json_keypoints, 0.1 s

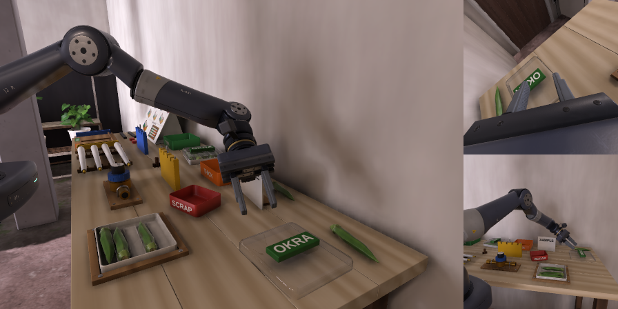R 686 -321 93, -3 -80 -59, -97 16 -17, 46. Base. Camera 509 -776 329, 26 93 -27, 96 -27 -2
{"arm": {"points": [689.0, -224.6, 164.4, 717.9, -326.3, 98.7, 653.3, -315.6, 87.3]}, "base": [0.0, 0.0, 0.000]}

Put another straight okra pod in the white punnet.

{"arm": {"points": [706.8, -219.0, 157.6, 733.8, -322.6, 94.0, 669.5, -310.9, 82.2]}}
